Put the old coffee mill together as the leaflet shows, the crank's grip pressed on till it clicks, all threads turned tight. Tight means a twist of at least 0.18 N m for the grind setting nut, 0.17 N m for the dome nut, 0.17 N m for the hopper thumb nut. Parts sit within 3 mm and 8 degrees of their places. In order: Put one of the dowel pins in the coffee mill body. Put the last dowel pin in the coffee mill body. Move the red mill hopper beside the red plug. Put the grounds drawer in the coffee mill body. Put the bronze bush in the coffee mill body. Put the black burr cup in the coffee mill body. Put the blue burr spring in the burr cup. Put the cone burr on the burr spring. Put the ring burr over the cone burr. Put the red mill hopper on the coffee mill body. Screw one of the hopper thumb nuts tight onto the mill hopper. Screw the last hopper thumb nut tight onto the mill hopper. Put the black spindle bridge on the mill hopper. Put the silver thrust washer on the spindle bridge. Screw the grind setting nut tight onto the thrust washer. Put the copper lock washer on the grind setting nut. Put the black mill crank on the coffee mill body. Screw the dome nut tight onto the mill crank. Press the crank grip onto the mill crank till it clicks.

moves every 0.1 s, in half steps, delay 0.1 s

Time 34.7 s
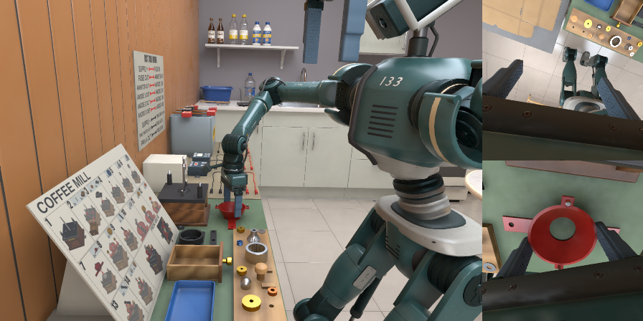C516 R497611496499600501462499593090e530518552 L529497363500600500484500599110e581474319

R500480506500494500490
R501478513498484501500
R503484518498474501500
R504490524500468500500
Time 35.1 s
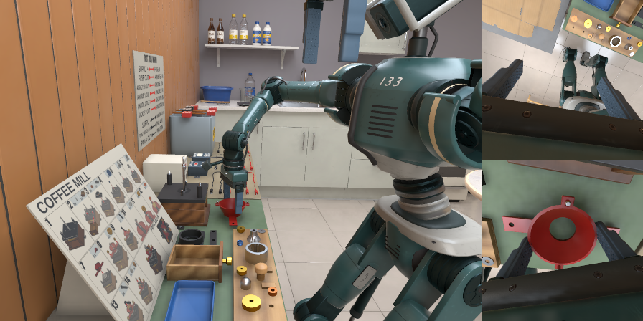C516 R497608499499600500454500589090e534516555 L529497363500600500484500599110e581474319

R503496527500466500500
R503498529500464500500e516494513
R505496528500464500500e517492515
R505496528500464500500e519496514
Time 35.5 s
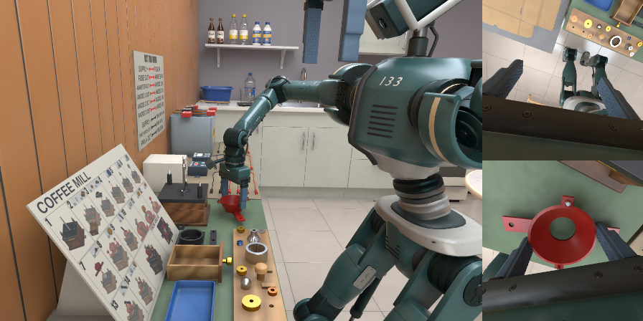C516 R498607505500600500432500573090e538515559 L529496363500600500484500599110e581474319

R505498528500464500500e523502514
R503498529500464500500e528510514
R505498528500464500500
R505496528501464502500
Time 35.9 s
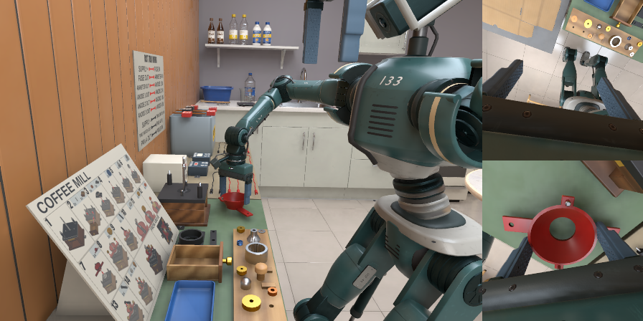C516 R499607512500600500413500549090e543516562 L529497363500600500484500599110e581474319

R504496526501464502500
R503498527500464500500
R503498529502464499500
R505496528500464500500
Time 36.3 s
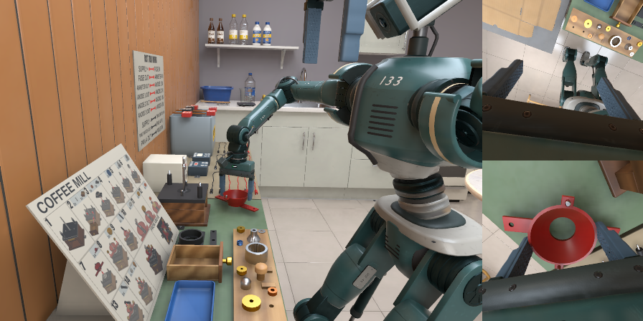C516 R500607518500600500403500523090e548517565 L529497363500600500484500599110e581474319

R505496528500464500500
R503498529500464500500
R504498526500466500500
R504502520500472500500
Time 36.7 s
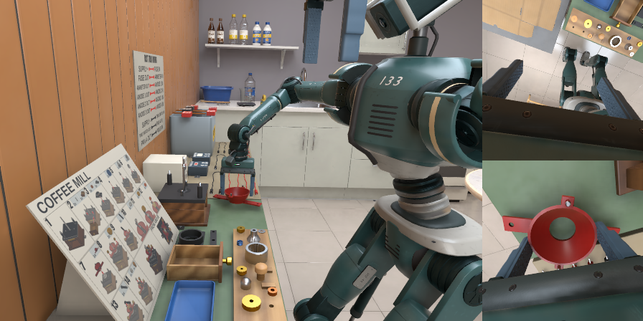C516 R500607524500600500400500499090e553517567 L529497363500600500484500599110e581474319

R502508514500480500500
R502514510502490499500
R502518504500496500500
R500512500
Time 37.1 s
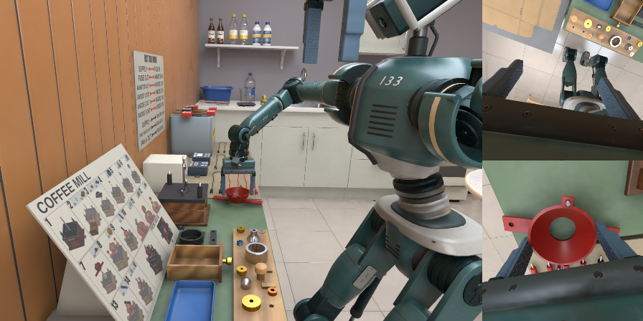C516 R501610526500600501401500486090e553517567 L529497363500600500484500599110e581474319

hold
R500498500
hold
R500500500500500500510
hold
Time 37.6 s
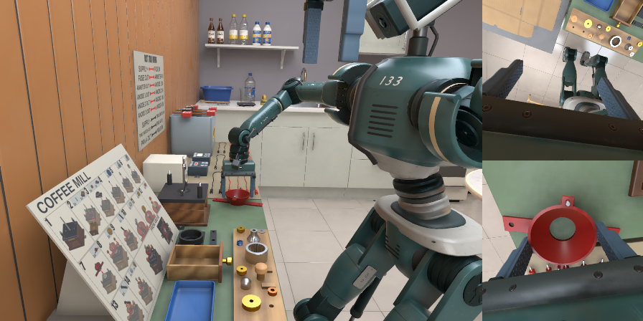C516 R501611526500600500401500486090e553517567 L529497363500600500484500599110e581474319

hold
hold
hold
R502486495500502500500
R501470487500506500495
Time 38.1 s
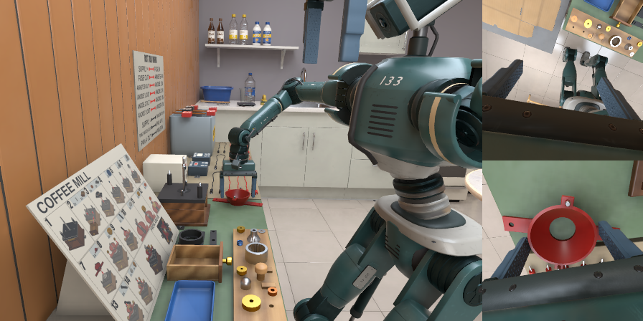C516 R501610526500600500401500486100e553517567 L529497363500600500484500599110e581474319

R504466468497514499500
R506476448496524500493
R508486432496530500500e469492489
R509494423496534500494
